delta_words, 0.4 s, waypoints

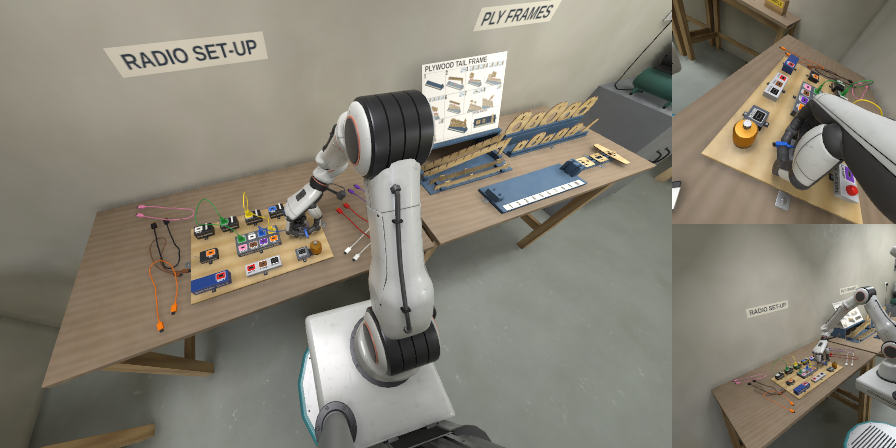R -110 701 457, 8 98 -19, -94 1 -34, 0, tips 26 53 154, 26 80 157, 9 62 100, -14 59 86, -31 57 78. Base. Camera 714, 0 81 58, 100 0 0

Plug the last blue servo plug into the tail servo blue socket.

R down 1 away 1t497499501i500501500m500499507r500500505l500500504
